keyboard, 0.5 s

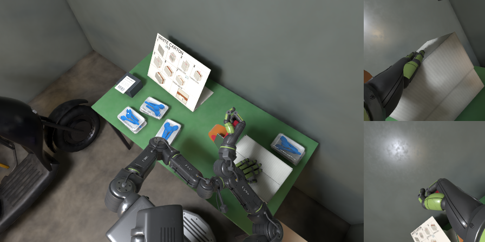R 115 824 471, -39 -16 91, 92 -12 37, 0, tips 36 65 102, 21 42 64, 5 40 64, -10 36 61, -22 35 60. L 199 1142 280, 42 89 20, -80 46 -38, 30, tips 56 -104 74, 27 -144 96, 5 -154 101, -18 -146 96, -40 -123 85. Base. Camera 1311, -6 89 46, 100 7 0

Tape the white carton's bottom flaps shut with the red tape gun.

R> d36 r39 s33 i6 j7 index -1 0 1 middle 0 1 1 L> x2 index 0 1 1
